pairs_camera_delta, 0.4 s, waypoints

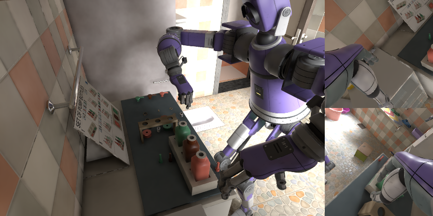R 101 -19 885, 3 82 58, 51 49 -71, 16, tips 15 25 124, 15 68 126, 7 44 74, -10 40 66. L 187 159 408, 5 82 57, 100 0 -8, 96, tips 15 12 123, 21 -106 124, 4 -106 125, -13 -107 122. Base. Camera 1497, -5 -82 -57

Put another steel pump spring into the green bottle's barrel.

R: position x=-1 y=-25 z=+87 rotation rx=-1.8 ry=-36.0 rz=-26.7 grip=-1 thumb thumb_x=+0 thumb_y=-1 thumb_z=+0 index index_x=+0 index_y=+0 index_z=+0 middle middle_x=+0 middle_y=+0 middle_z=+0 ring ring_x=+0 ring_y=+0 ring_z=+0 | L: position x=+0 y=+0 z=+0 | base forward=+0 left=+0 turn_left=+0.0
